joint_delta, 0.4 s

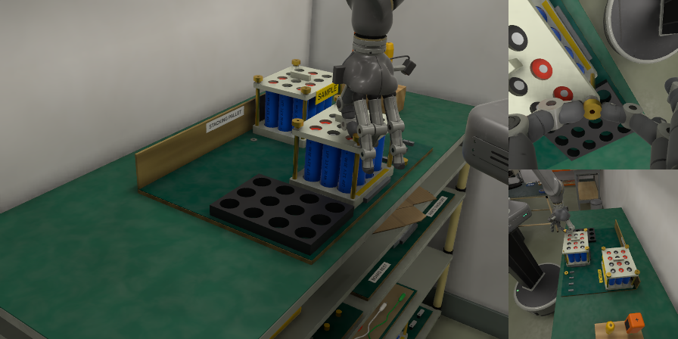R joints -36 20 -14 135 3 30 -163, 403 146 162, 0 0 -100, -98 19 0, 17, tips 0 -22 157, 30 98 175, 0 18 159, -30 95 177. Torso joints 837. Base. Camera -393 843 623, 77 -45 -45, -50 -87 2

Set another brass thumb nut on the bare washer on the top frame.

R521507522499493490539485t500506498i500500500m500489495r500500500 B500500500
